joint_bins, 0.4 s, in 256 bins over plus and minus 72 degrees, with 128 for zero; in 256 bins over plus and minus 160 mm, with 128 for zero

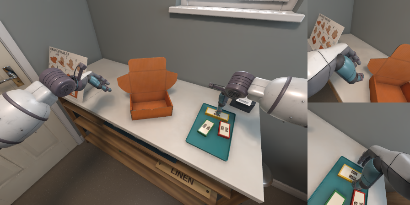R joints 90 67 -79 111 43 -79 83, 708 -409 958, -1 0 -100, 83 -56 0, 70, tips 21 13 153, 30 103 155, 6 104 154. L joints 59 54 -35 113 43 -59 86, 781 229 1065, 31 -62 -72, -90 -45 0, 34, tips 21 -31 153, 30 -85 154, 6 -86 154. Torso joints 492. Base. Head -2 42. Camera 192 -3 1465, 75 -3 -67, -4 -100 0

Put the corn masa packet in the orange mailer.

122 127 127 125 123 133 131 150 128 128 128 128 128 128 128 128 128 128 128 128 128 128 128 128 74 128 128 128 128 128 128 128 128 128 128 128 128 128 128 128
